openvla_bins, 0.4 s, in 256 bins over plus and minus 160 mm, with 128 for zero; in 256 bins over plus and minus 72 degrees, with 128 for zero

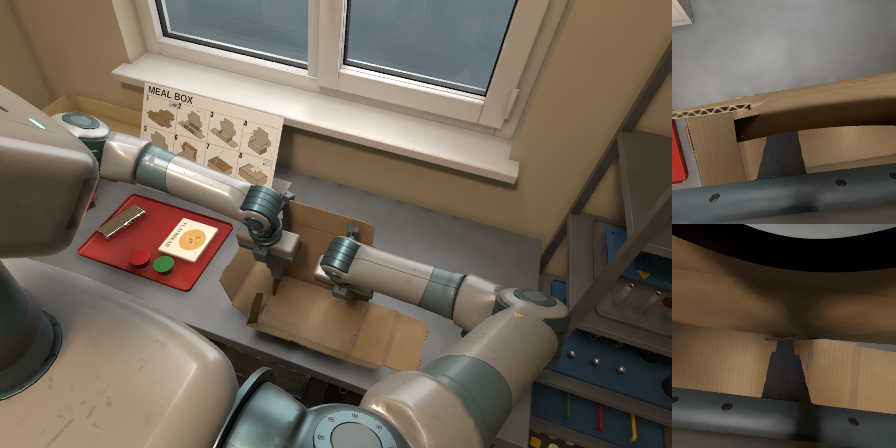R 32 167 1101, 7 39 92, 93 29 -20, 0. L -139 115 1096, 2 56 83, 94 28 -21, 0. Base. Camera 968, 5 -68 -73

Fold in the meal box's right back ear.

132 133 67 130 128 126 0 128 124 125 128 128 128 0 128 128 128
